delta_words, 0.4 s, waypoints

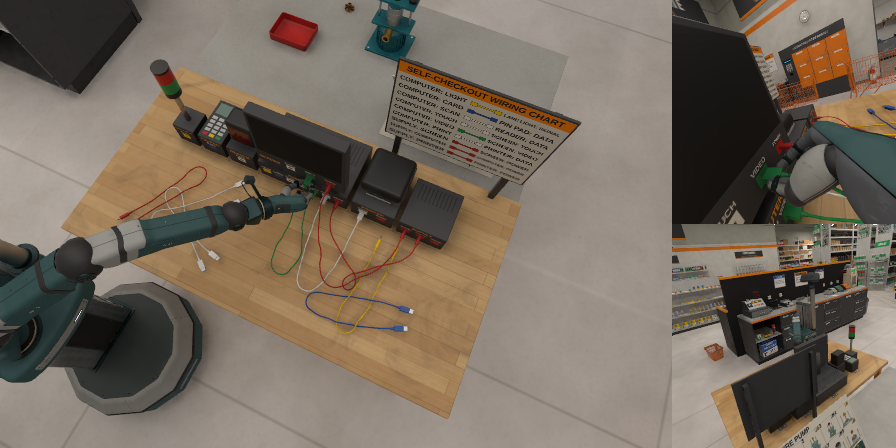R -90 1097 528, 35 46 82, 92 0 -40, 4, tips 16 34 123, 15 61 125, 7 45 63. Base. Camera 2088, 0 94 35, 100 0 0

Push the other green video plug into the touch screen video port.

R left 1 down 3 away 12 tipaway 0 close 4t506538478i509461477m500500500 B500500500
